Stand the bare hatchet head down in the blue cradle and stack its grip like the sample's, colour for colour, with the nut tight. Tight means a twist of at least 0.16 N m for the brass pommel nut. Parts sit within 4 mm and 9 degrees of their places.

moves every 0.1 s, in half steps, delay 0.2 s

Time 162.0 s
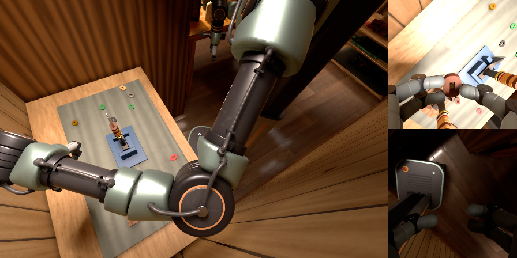C560 R540668464506600499507501600037t500472629i512527630m488526631e614597460 L422634296489597523530481594018t500518629i512482630m488483630e506578271

B517444500
B515453500
B511463500
B507478500
hold
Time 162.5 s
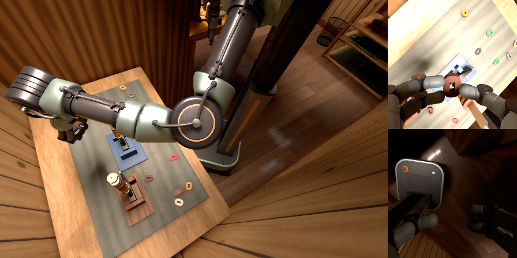C560 R539669496507600497507502600037t500472629i512527630m488526631e613597489 L420633328490597522530482594018t500518629i512482630m488483630e505578300

hold
hold
hold
hold
hold
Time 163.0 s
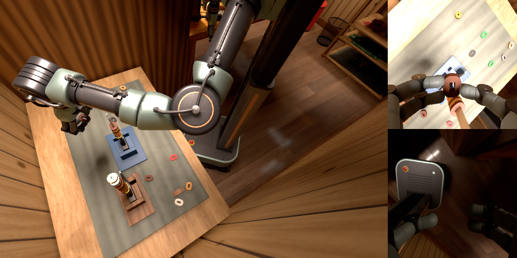C560 R538669500506600498507502600037t500472629i512527630m488526631e613597495 L420634332489597522530482594018t500518629i512482630m488483630e505578306

hold
hold
hold
L514486493499508503500
L526472490497518503500
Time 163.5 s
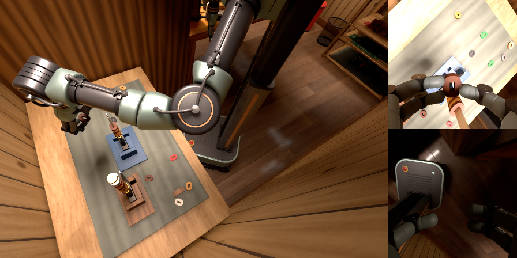C560 R538669501507600498507502600037t500472629i512527630m488526631e613597495 L420634333489597522530482594018t500518629i512482630m488483630e505578306

L543454488489536500500
L554444484481552494500i500510495m500510495
L563448485475562486500
L562460488475564479500
L557478492476560481500
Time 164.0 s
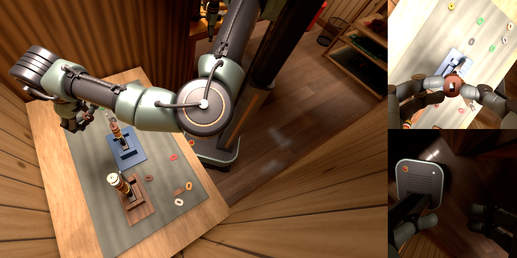C560 R538669501507600498507502600037t500472629i512527630m488526631e613597495 L428626330494598517551488585018t500518629i512482630m488483630e507565298

L550492496480554486500
L533506503487536494500
L516514509493518498500
L505512509497506499500
hold
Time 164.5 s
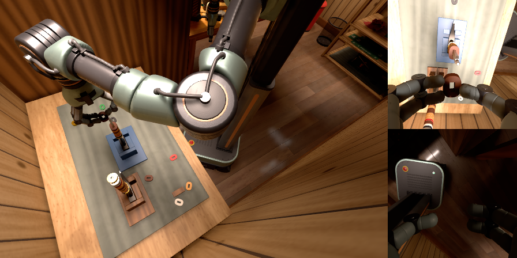C560 R538669501507600498507502600037t500472629i512527630m488526631e613597495 L441622328510599496584493553018t500518629i512482630m488483630e507563297

L501498502
L503498501500500500500
L501498504502502499500
L500502511513508501500
L494506519523512504500
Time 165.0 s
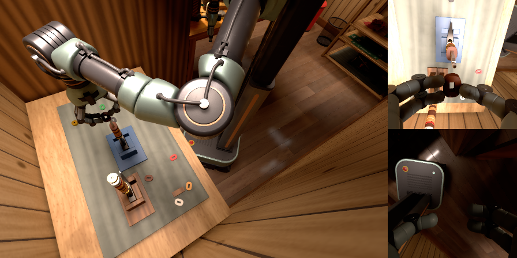C560 R538669501507600498507502600037t500472629i512527630m488526631e613597495 L441623329511599495586493551018t500518629i512482630m488483630e508567299

L494506519523512504500
L496504517516508503500
L498506511509504501500
L500512506
L501514504
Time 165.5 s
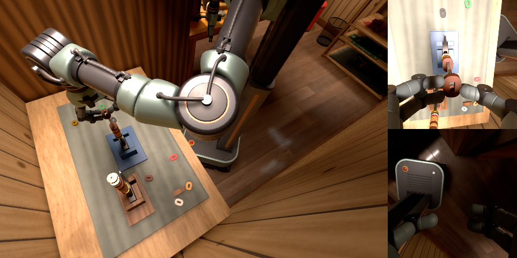C560 R538669501507600498507502600037t500472629i512527630m488526631e613597495 L440625332509599509590488542018t500518629i512482630m488483630e508564297

L503516501
L503522501
L503534501
L503544501
L503550501
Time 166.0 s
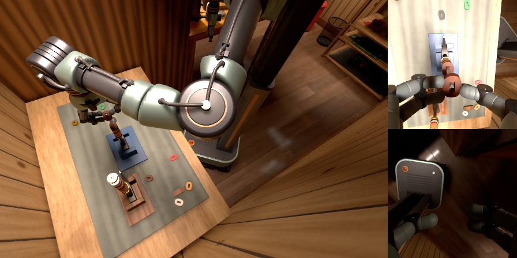C560 R538669501507600498507502600037t500472629i512527630m488526631e613597495 L440629333509599510590488542018t500518629i512482630m488483630e509569299

L502548499
L502544499
L502530499
L504518499
L504508499
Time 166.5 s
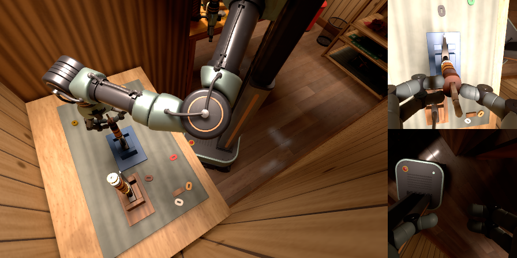C560 R538669501506600498507502600037t500472629i512527630m488526631e613597495 L440641334509599510590488542018t500518629i512482630m488483630e510580305

L504506499
hold
hold
hold
L502496499t500493496i500505498m500506498
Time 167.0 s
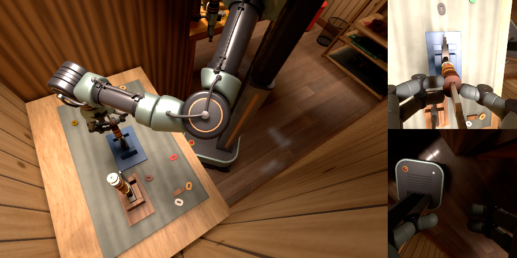C560 R538669501506600498507502600037t500472629i512527630m488526631e613597495 L440644334509599510590488542018t500518629i512482630m488483630e511581306

L502490499t500499500i500501500m500501500
L500470504500498500500t500502500i500498500m500499500
L493456515501496502500t500503500i500497500m500497500
L481472547500490506500t500505500i500495500m500495500
L470500575501482508500t500507500i500495500m500494500
L466526598503478507500t500505500
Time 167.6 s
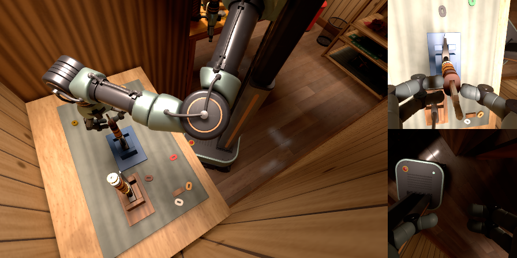C560 R538669501507600498507502600037t500472629i512527630m488526631e613597495 L439639335508599510589488543021t500519629i512481630m488482630e510579305

L466542604501478504500
L472552609501480502500
L478554606501480502500
L483556609501480502500
L484558611501480502500
